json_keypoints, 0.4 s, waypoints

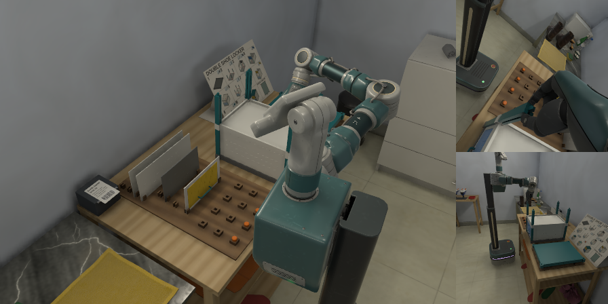R 248 -537 1114, 0 0 -100, 10 100 0, 7, tips 16 31 124, 15 60 126, 7 45 63, -10 43 56, -22 42 51. Base. Camera -119 671 2010, 35 -68 -64, -89 -46 0
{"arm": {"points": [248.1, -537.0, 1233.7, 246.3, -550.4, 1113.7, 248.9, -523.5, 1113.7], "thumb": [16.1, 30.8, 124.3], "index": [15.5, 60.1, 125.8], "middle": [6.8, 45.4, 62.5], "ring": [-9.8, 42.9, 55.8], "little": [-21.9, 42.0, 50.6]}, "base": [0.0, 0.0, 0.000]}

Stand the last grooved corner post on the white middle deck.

{"arm": {"points": [247.6, -539.6, 1219.6, 245.9, -549.5, 1099.6, 247.8, -529.5, 1099.6], "thumb": [20.0, 71.0, 103.2], "index": [24.5, 18.7, 100.7], "middle": [6.8, 44.7, 63.4], "ring": [-10.2, 42.3, 56.2], "little": [-21.4, 41.6, 51.0]}, "base": [-0.1, -0.6, 0.000]}
